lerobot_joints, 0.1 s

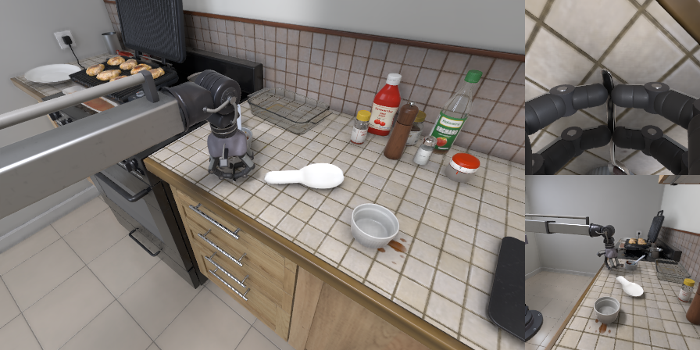R joints -1 255 267 5 -83 -135, 1083 44 23, 12 8 -99, -72 69 -3, 2, tips 18 -11 131, 18 7 129, -18 7 129, -18 -9 131. Torso joints 851. Camera 762 -383 476, 54 53 -66, 69 -72 -2
{"j1.pos": -1.3, "j2.pos": 255.3, "j3.pos": 267.3, "j4.pos": 4.6, "j5.pos": -82.8, "j6.pos": -135.5, "grip.pos": 2, "thumb_x.pos": 18.4, "thumb_y.pos": -10.6, "thumb_z.pos": 131.2, "index_x.pos": 18.4, "index_y.pos": 7.3, "index_z.pos": 128.9, "middle_x.pos": -18.4, "middle_y.pos": 7.3, "middle_z.pos": 129.2, "ring_x.pos": -18.4, "ring_y.pos": -9.2, "ring_z.pos": 131.2, "t1.pos": 850.7}

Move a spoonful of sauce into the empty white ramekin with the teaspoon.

{"j1.pos": -2.4, "j2.pos": 243.8, "j3.pos": 255.6, "j4.pos": 0.3, "j5.pos": -77.0, "j6.pos": -134.1, "grip.pos": 0, "thumb_x.pos": 18.4, "thumb_y.pos": -4.1, "thumb_z.pos": 126.0, "index_x.pos": 18.4, "index_y.pos": 2.8, "index_z.pos": 128.4, "middle_x.pos": -18.4, "middle_y.pos": 1.1, "middle_z.pos": 126.3, "ring_x.pos": -18.4, "ring_y.pos": 1.9, "ring_z.pos": 122.2, "t1.pos": 850.0}
